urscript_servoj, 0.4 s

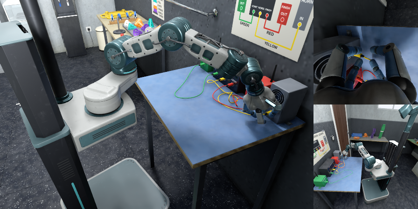R joints -26 92 59 60 -29 37 -163, 575 -402 43, 49 -12 -87, -41 84 -35, 38, tips 0 -28 158, 30 0 158, 0 30 158, -25 0 157. Torso joints 538. Base. Camera -185 -718 614, 47 66 -58, 80 -60 -4
servoj([-0.4557, 1.6039, 1.0301, 1.0545, -0.5125, 0.6432, -2.8516])
rq_move(194)
set_thumb([0.000, -0.028, 0.158])
set_index([0.030, 0.000, 0.158])
set_middle([0.000, 0.030, 0.158])
set_ring([-0.025, 0.000, 0.157])
set_torso([0.538])
set_base([0.000, 0.000, 0.0000])

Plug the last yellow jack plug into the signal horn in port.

servoj([-0.5000, 1.6943, 0.9474, 1.1208, -0.5435, 0.6686, -2.8654])
rq_move(159)
set_thumb([0.000, -0.040, 0.157])
set_index([0.039, 0.000, 0.158])
set_middle([0.000, 0.039, 0.158])
set_ring([-0.040, 0.000, 0.158])
set_base([0.000, 0.000, 0.0005])
